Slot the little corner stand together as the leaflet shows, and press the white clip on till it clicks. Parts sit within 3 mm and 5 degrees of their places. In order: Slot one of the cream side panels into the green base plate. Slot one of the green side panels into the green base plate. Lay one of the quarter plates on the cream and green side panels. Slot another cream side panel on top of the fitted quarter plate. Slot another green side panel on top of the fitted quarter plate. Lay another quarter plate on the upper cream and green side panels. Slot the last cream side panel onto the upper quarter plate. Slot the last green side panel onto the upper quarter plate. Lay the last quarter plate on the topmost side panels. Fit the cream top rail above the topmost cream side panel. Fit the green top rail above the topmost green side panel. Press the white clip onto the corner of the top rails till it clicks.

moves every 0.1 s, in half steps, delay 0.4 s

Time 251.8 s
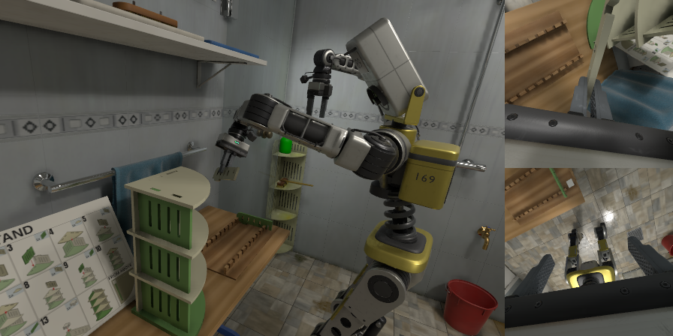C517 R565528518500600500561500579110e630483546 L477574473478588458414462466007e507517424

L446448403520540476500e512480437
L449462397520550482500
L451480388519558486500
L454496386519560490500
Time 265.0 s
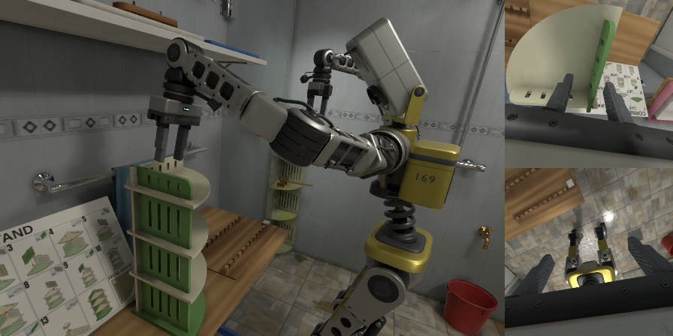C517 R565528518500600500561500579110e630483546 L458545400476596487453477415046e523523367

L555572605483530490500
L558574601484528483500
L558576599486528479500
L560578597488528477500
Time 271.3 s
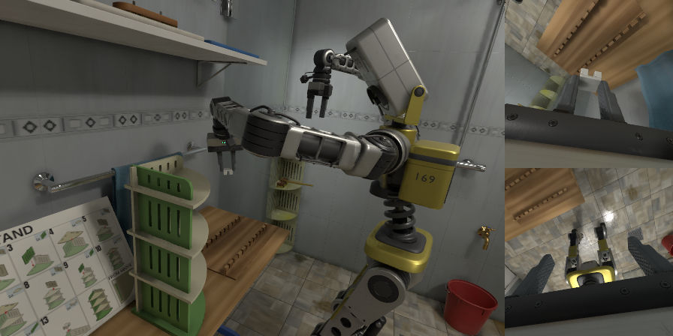C517 R565528518500600500561500579110e630482546 L482569465509595531402513489029e511526383

L438440400503466506500
L433452394501458506500
L429462391499452506500
L423480389495442507500e513492487
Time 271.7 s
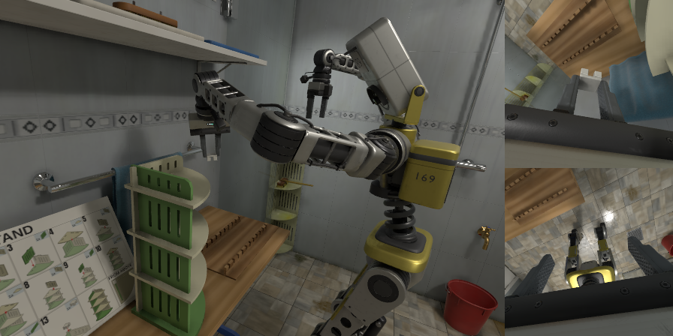C517 R565528518500600500561500579110e630482546 L470552445502594535405512473029e516526375

L420494387491436507500
L423508391489434507500
L430516402489438507500
L451522433492456505500
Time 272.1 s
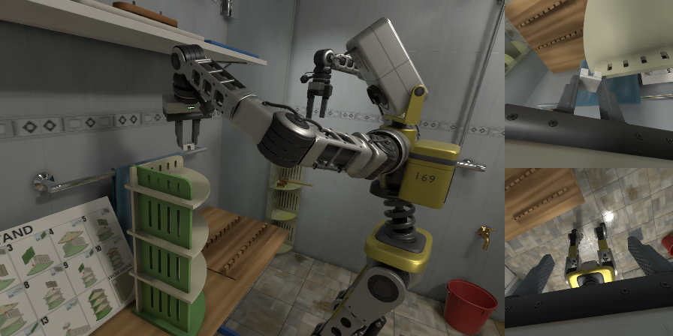C517 R565528518500600500561500579110e630483546 L456543422487593534418509444029e518525371

L472520465494476503500
L486514485496490502500
hold
hold
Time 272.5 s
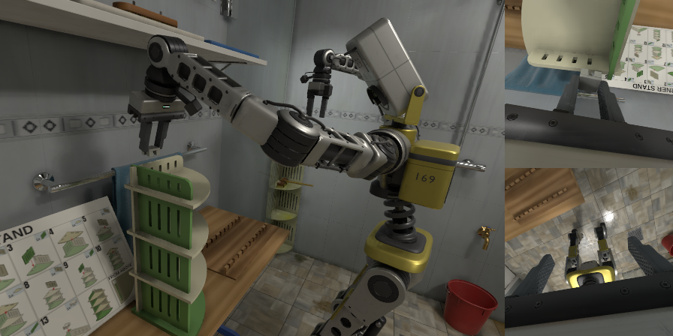C517 R565528518500600500561500579110e630483546 L441545400471594518450502413029e519525371

hold
L500508502
L500514502502500498500
L500516502
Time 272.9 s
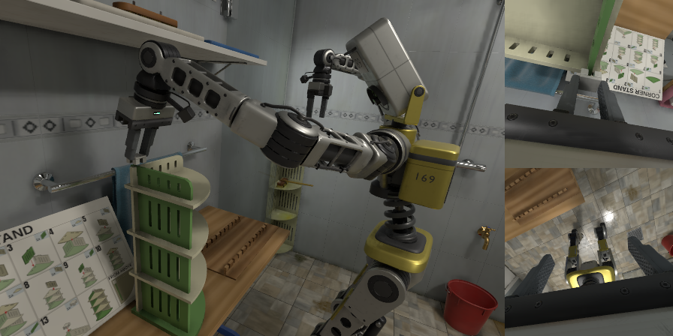C517 R565528518500600500561500579110e630483546 L439547397469594515456500410029e518526371

L498516500502500500500
L500516500
L500516500
hold
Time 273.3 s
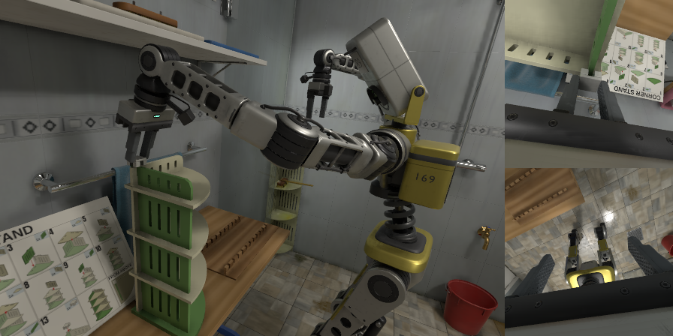C517 R565528518500600500561500579110e630483546 L439549397470594515456501410029e519527370

hold
hold
L500506500
L500512500
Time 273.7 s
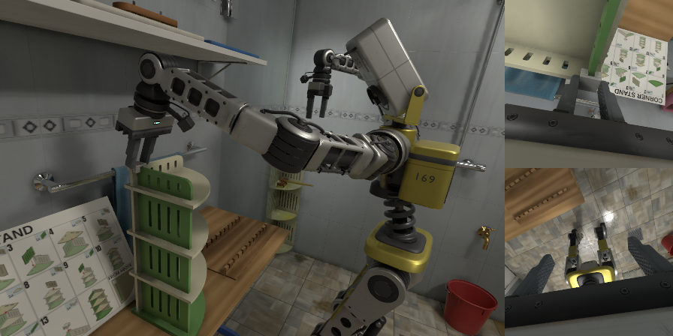C517 R565528518500600500561500579110e630483546 L439552397470594516456501410029e519528369

L500518500
L500524498
L500528498
L500534498
L500536496
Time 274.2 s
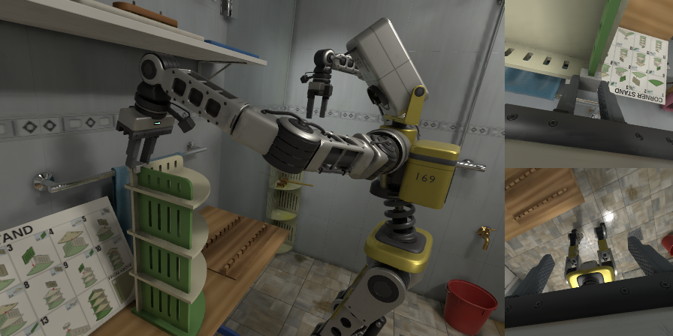C517 R565528518500600500561500579110e630483546 L439552397468593516456501410029e519528369

L500540496
hold
L498540498
hold
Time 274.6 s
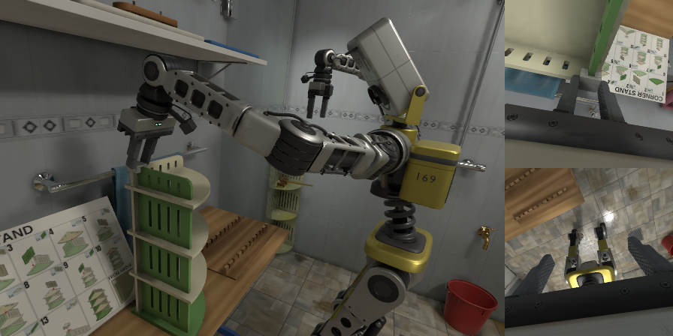C517 R565528519500600500561500579110e630483546 L439552397467593517456500410029e520529368

hold
L498536496
L498526496
L498518498
L498510498
L498506498
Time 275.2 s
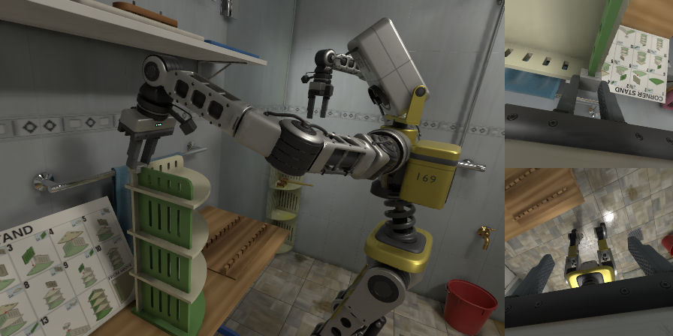C517 R565528519500600500561500579110e630483546 L439552397467593517456500410029e520529368

L498504498
hold
L500502498
hold
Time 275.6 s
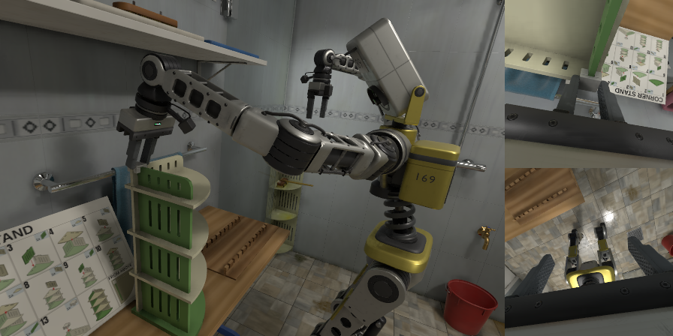C517 R565528519500600500561500579110e631483546 L439552397469594516456501410029e519529369

hold
L500502500
L500502500500500500521
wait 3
L500492500
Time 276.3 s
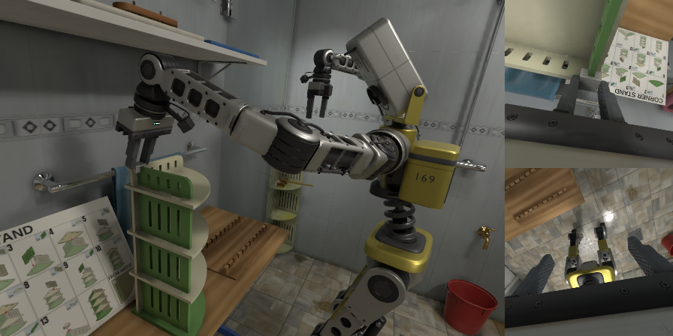C517 R565528518500600500561500579110e630483546 L439552397469594516456501410029e519528369

L500480500
L505460485497500492500
L516444458492500481500
L525444427492498479500
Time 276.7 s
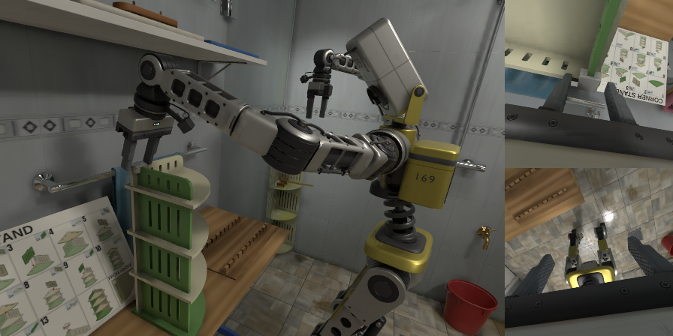C517 R565528518500600500561500579110e630483546 L439552397469594516456501410050e519528369

L528462401495498488500
L529474387498498502500
L527474391503500514500
L524466417506502518500
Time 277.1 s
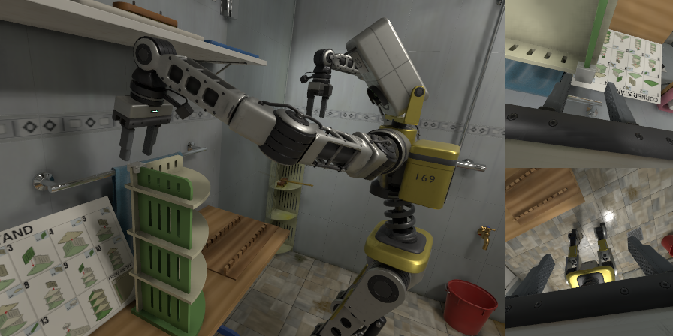C517 R565528519500600500561500579110e630483546 L441543391478597513456502410050e517521375

L515460452505502514500
L506468479503500508500
hold
L500498498
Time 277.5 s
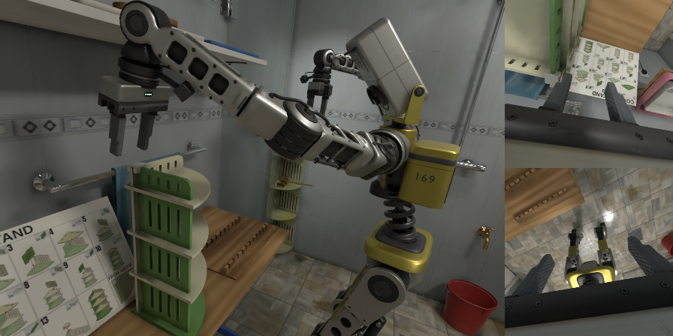C517 R565528518500600500561500579110e630483546 L447536369474596514457502410050e522523367

hold
hold
hold
hold
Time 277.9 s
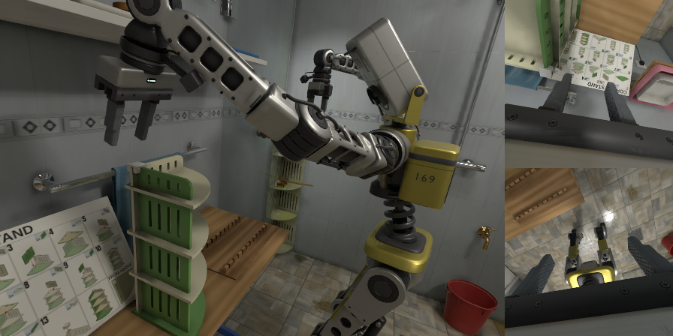C517 R565528519500600500561500579110e630483546 L448531365469594516456501410050e523521367

hold
hold
hold
hold
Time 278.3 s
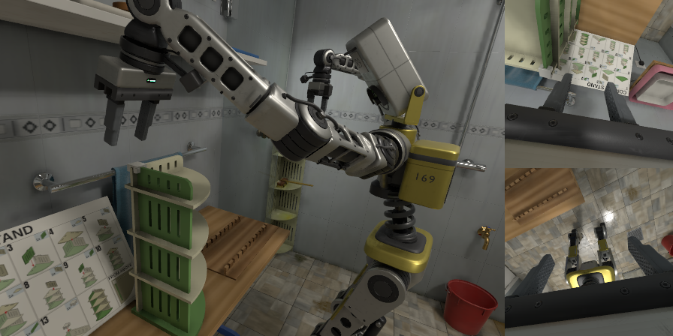C517 R565528518500600500561500579110e630483546 L448531365470594516457501410050e522521367

hold
hold
hold
hold
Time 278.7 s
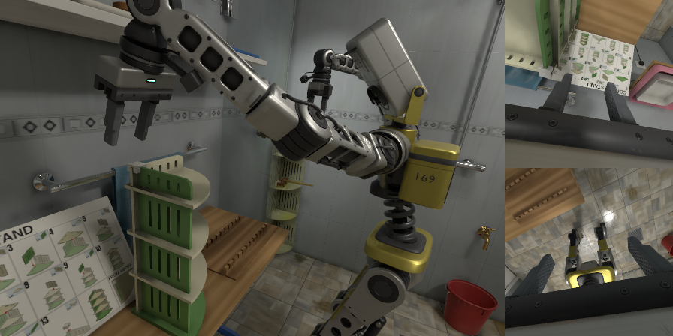C517 R565528518500600500561500579110e630483546 L448531365470594516457501410050e522521367

done
